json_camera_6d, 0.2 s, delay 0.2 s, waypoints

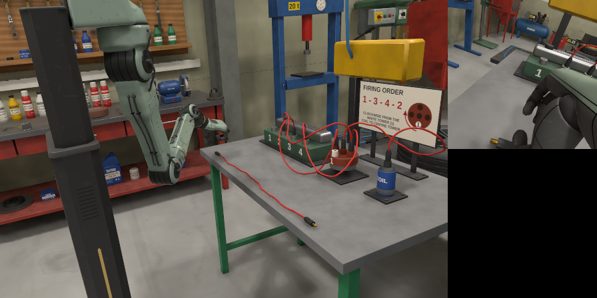R -30 -36 1658, 8 75 66, 90 -34 27, 15, tips 22 32 129, 23 81 131, 8 52 89, -14 49 80. Base. Camera 575, -8 -94 -32
{"arm": {"position": [-0.030, -0.036, 1.658], "rotation": [-0.426, -0.570, 0.703, 0.901, -0.340, 0.270], "gripper": 0.015, "thumb": [0.022, 0.032, 0.129], "index": [0.023, 0.081, 0.131], "middle": [0.008, 0.052, 0.089], "ring": [-0.014, 0.049, 0.080]}, "base": [0.000, 0.000, 0.000]}

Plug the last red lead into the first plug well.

{"arm": {"position": [-0.027, -0.007, 1.673], "rotation": [-0.355, -0.542, 0.762, 0.933, -0.256, 0.253], "gripper": 0.016, "thumb": [0.022, 0.032, 0.129], "index": [0.022, 0.081, 0.131], "middle": [0.008, 0.053, 0.089], "ring": [-0.014, 0.049, 0.080]}, "base": [0.000, 0.000, 0.000]}
